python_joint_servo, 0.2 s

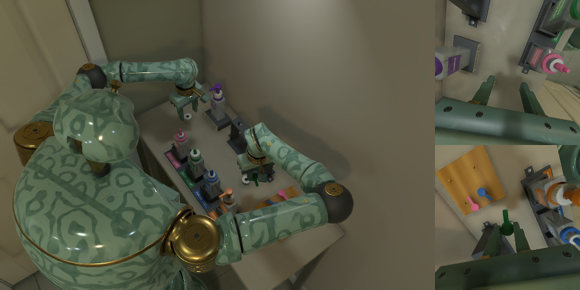R joints 99 46 -109 114 -121 88 -8, 423 -200 968, 1 0 -100, -78 62 -1, 23. L joints 82 26 -83 82 113 -108 -18, 527 135 970, -1 -1 -100, -95 31 1, 51. Torso joints 373. Base. Camera -161 -427 2025, 48 31 -82, 53 -85 -1
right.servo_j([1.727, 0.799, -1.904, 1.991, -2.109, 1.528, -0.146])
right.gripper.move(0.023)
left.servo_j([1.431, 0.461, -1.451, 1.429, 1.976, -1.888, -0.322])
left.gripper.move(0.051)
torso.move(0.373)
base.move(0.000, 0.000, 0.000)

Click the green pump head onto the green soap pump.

right.servo_j([1.710, 0.677, -1.812, 1.991, -2.113, 1.616, 0.233])
right.gripper.move(0.012)
left.servo_j([1.380, 0.436, -1.467, 1.244, 1.882, -1.773, -0.126])
